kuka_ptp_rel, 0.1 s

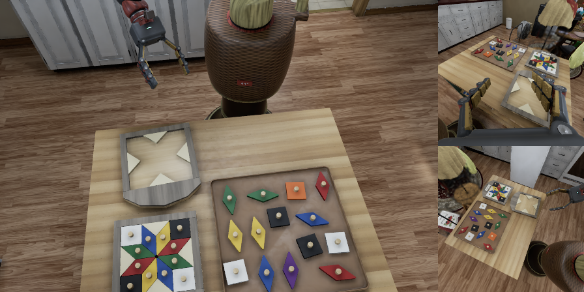R joints 59 6 32 113 69 66 23, 439 -224 259, 68 52 -52, 66 -74 12, 100. Torso joints 266. Base. Camera 1160 16 1025, -54 -7 -84, -11 99 -1

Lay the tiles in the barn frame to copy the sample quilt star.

PTP_REL {A1 -4.23, A2 -0.30, A3 -0.71, A4 -0.26, A5 2.30, A6 -3.04, A7 3.63}
GRIP(60.5)
